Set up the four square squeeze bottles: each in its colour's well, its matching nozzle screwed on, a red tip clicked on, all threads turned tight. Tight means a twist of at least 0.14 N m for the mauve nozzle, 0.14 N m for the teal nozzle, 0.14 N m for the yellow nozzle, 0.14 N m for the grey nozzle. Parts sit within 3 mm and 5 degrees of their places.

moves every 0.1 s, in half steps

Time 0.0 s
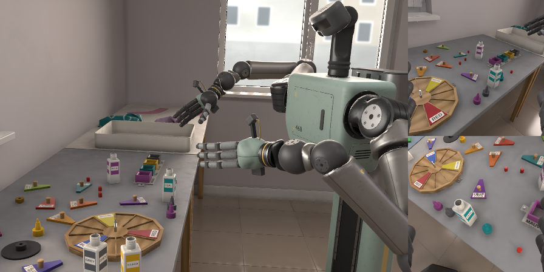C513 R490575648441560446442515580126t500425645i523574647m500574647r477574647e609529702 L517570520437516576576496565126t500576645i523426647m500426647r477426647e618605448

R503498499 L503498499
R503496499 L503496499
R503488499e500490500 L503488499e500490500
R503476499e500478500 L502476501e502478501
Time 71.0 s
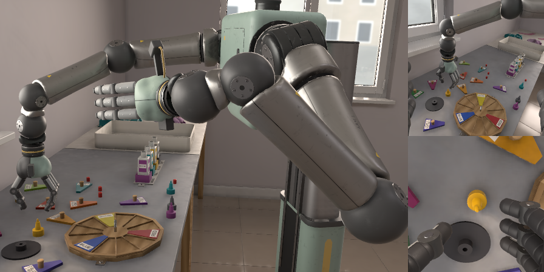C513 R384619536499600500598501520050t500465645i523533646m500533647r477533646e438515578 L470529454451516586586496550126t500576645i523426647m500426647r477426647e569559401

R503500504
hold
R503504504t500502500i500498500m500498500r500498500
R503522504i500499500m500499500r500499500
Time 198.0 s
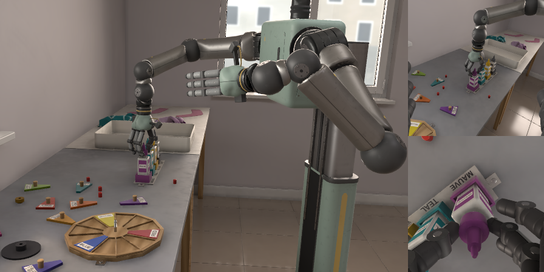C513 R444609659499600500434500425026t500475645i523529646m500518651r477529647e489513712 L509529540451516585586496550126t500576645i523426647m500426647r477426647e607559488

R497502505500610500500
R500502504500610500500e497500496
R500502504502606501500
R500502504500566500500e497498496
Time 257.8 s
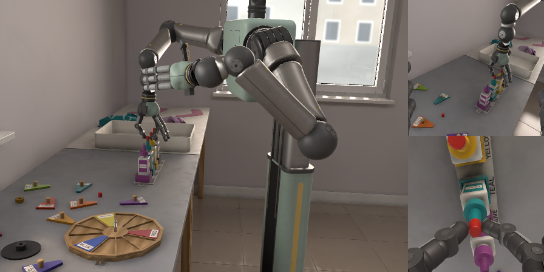C513 R445600682498600501599502486013t500483645i523579645m500513647r477580645e463494745 L477529563451516586586496550126t500576645i523426647m500426647r477426647e575559511

R502486501t500496499m500503499
R500480500
R500478500t500498500i500509495m500504500r500508495
R500484500i500513492r500513492
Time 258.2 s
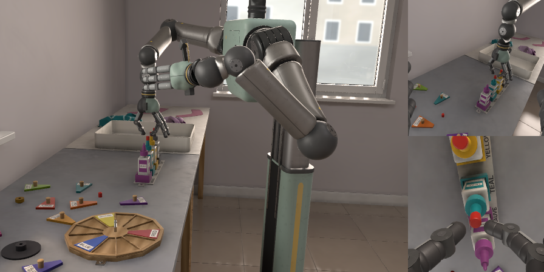C513 R445596682498600500599502486019t500480644i523583643m500517646r477583643e464492745 L477529564451516586586496550126t500576645i523426647m500426647r477426647e575559511

R502494501t500500501i500514492r500514492
Ri500513491r500513491
Ri500511491r500511492
Ri500508493m500499500r500508493
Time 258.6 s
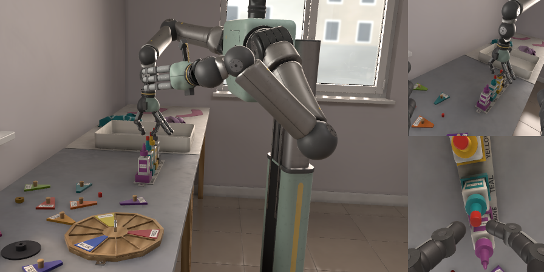C513 R445596682498600500599502486020t500480645i523596635m500518646r477596635e464492745 L477529564451516586586496550126t500576645i523426647m500426647r477426647e575559511

Rt500504500m500496500
hold
R502498501500502500500t500505500m500496500
Rt500505500m500495500r500502498
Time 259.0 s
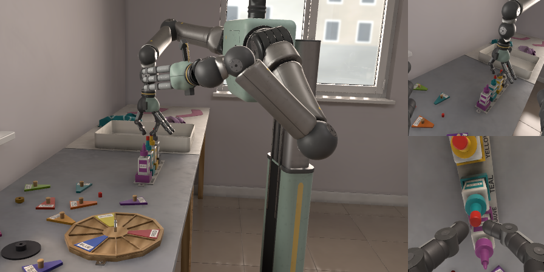C513 R445596682498600501599502485012t500484645i523600632m500514646r477601631e464492745 L477529564451516586586496550126t500576645i523426647m500426647r477426647e575559511

Rt500504500
R502500501t500504500m500495500
R502502501499502502500t500504500m500495500
R502504501t500504500m500495500
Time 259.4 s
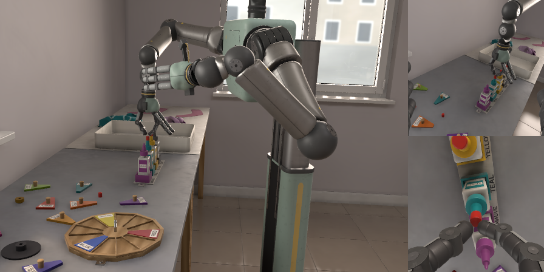C513 R445596682498600500599502485004t500488645i523600632m500509647r477600632e464492745 L477529564451516586586496550126t500576645i523426647m500426647r477426647e575559511

R502506501500500500500t500504500m500495500
R502508501t500504500m500496500
R502508501m500499500
R501510503t500514493i500501499m500478488r500501499
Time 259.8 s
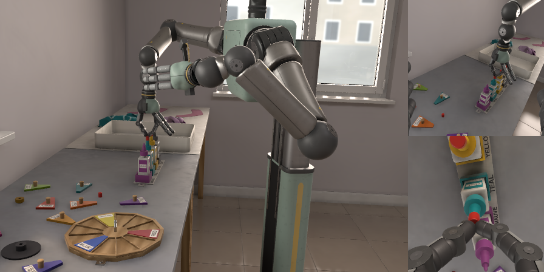C513 R445597681498600500599502485000t500491645i523600632m500506646r477600632e464493745 L477529563451516586586496550126t500576645i523426647m500426647r477426647e575559511

R501514503t500528482i500498501m500460469r500498501
R501518503t500536472i500495504m500450451r500495504
R500520504i500494504m500451452r500494505
R500524504i500496503r500496503
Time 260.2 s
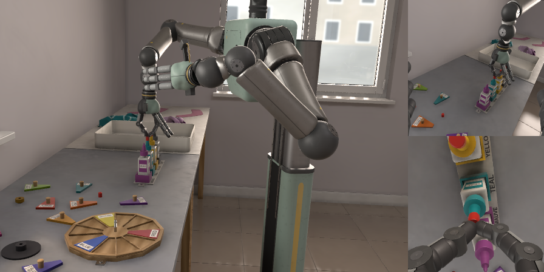C513 R445597681497600500599503485000t500492644i523591639m500506646r477593638e464493745 L477529563451516586586496550126t500576645i523426647m500426647r477426647e575559511

R499500502t500535473i500497502r500497502
Rr500497502
R498502504
Ri500501499r500497502
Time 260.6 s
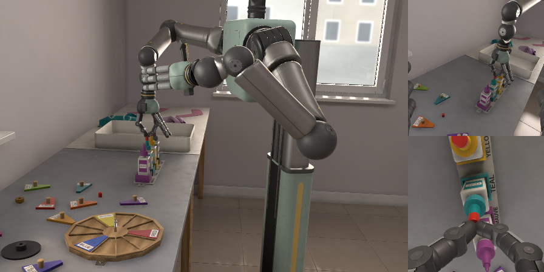C513 R444597681498600500599502485000t500492644i523587641m500505646r477590639e464493745 L476529563451516586586496550126t500576645i523426647m500426647r477426647e575559510

hold
hold
hold
hold
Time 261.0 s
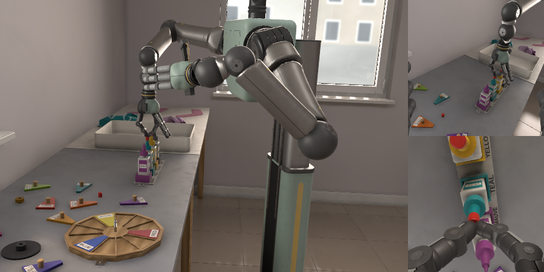C513 R445597682498600500599502485000t500492644i523584643m500505646r477588641e464493745 L477529563451516586586496550126t500576645i523426647m500426647r477426647e575559511

R501492503t500532477i500503498m500454458r500501499
R501486503t500515490i500511492m500473481r500507495
R502486501t500494499i500517487m500503498r500508494
Rt500486501i500516489m500515501r500510493
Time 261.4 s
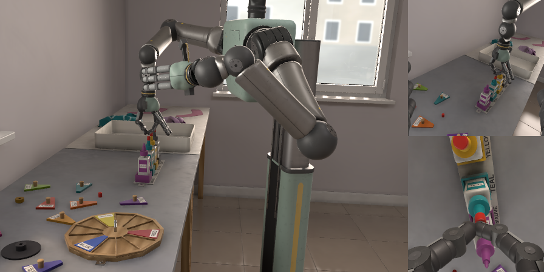C513 R445595682498600500599502485000t500491643i523591638m500505644r477593637e464493746 L477529564451516586586496550126t500576645i523426647m500426647r477426647e575559511

Rt500486502r500509492
Ri500506495r500508493
Ri500505495
hold
